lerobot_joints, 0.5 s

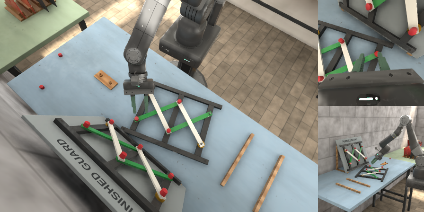R joints 4 37 96 65 28 87, 588 35 922, 54 40 -74, 58 -81 -1, 36. Torso joints 456. Camera 794 208 1564, -37 -17 -91, -52 85 5
{"j1.pos": 3.6, "j2.pos": 36.5, "j3.pos": 95.9, "j4.pos": 65.1, "j5.pos": 28.2, "j6.pos": 86.7, "grip.pos": 32, "t1.pos": 456.2}

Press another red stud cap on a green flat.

{"j1.pos": 17.4, "j2.pos": 37.6, "j3.pos": 93.6, "j4.pos": 61.7, "j5.pos": 30.9, "j6.pos": 87.6, "grip.pos": 32, "t1.pos": 456.2}
